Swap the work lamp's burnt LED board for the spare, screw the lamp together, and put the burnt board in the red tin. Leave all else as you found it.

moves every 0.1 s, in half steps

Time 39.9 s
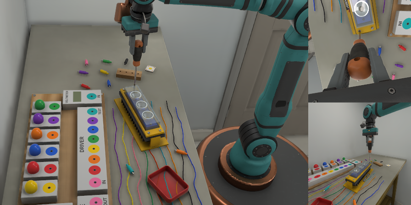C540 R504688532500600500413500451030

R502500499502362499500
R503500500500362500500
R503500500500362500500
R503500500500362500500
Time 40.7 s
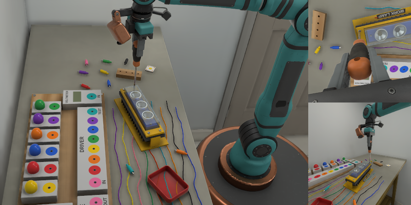C540 R504688532499600500551500414030

R503500500502362499500
R503500500502362499500
R504500502502362499500
R503500503502362499500
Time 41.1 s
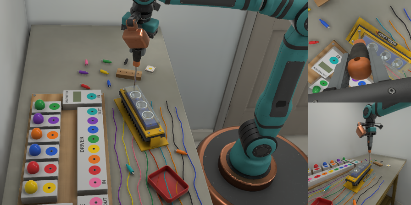C540 R504688532499600500597500476030

R503500503502362499500
R501500502502362499500
R503500500503362500500
R504500502503362500500
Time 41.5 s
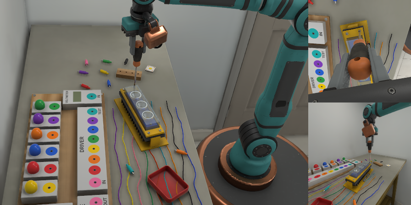C540 R504688532500600499585500553030

R504500502503362500500
R503500503502362499500
R501500502502368499500
R501500502502406499500
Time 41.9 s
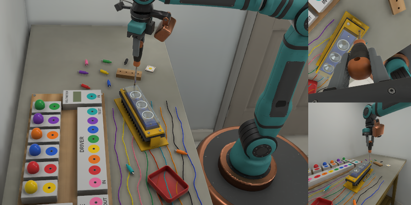C540 R504688532500600499523500597030

R501500502503448500500
hold
hold
hold
hold
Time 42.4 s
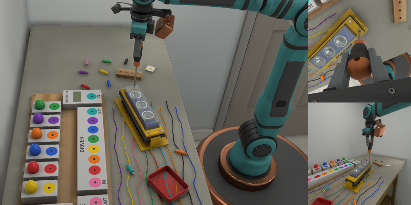C540 R504688532500600500510500600030

R501492502501516502500
R503486500501536502500
R503486500501574502500
R503490500501606502500
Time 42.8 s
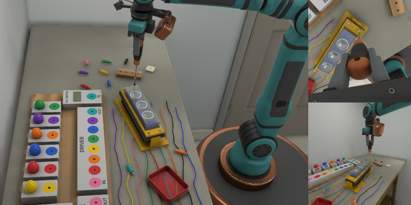C540 R504686532500600501535500594030

R502494499500630500500
R500496500498640501500
R500498500498642501500
R501498502498642501500
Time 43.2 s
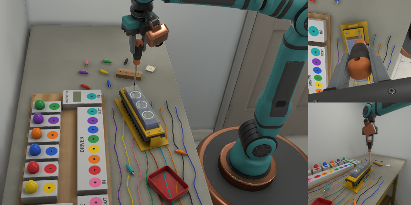C540 R504686532500600500587500549030

R501498502498642501500
R500498500500644500500
R500498500500644500500
R500498500500642500500
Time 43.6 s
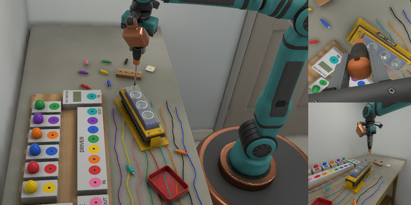C540 R504686532500600500591500458030

R501498502498642501500
R503498503498642501500
R503498503500642500500
R503498503500642500500
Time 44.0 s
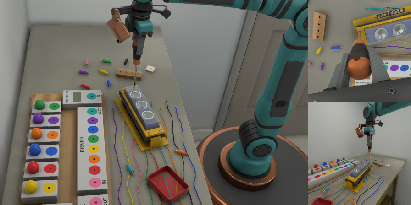C540 R504687532500600499531499405030

R503498500501642502500
R503496500501644502500
R503496500500644500500
R503498500500642500500
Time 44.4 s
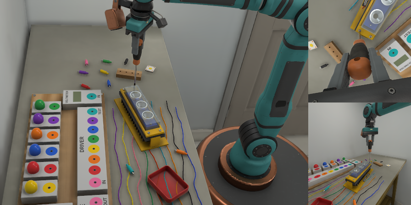C540 R504686532500600500450499414030

R504498502500642500500
R504498502502642499500
R504498502500642500500
R503498500500636500500
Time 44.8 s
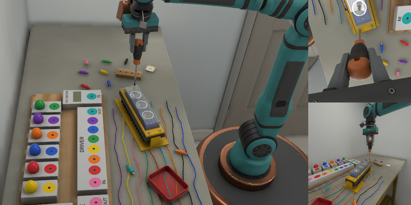C540 R504687533500600500405500469030

R504504499500604500500
R504508499
R502508499500484500500
R500504500500424500500
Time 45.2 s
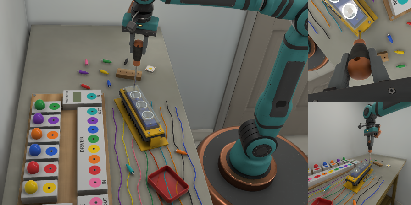C540 R504688532500600500400500504030

R500500500502382499500
R500500500502368499500
R501500502500364500500
R501500502500362500500
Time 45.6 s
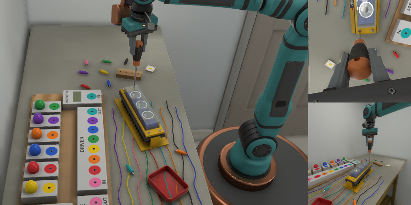C540 R504688532500600500418500443030

R501500502500362500500
R502500499502362499500
R502500499502362499500
R503500500502362499500
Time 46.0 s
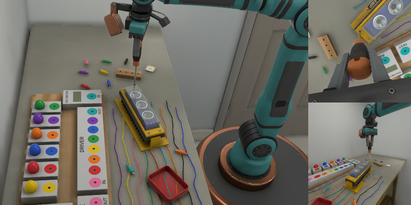C540 R503688532500600500494500400030

R503500500502364499500
R503500500502364499500
R503500500502364499500
R503500500502362499500
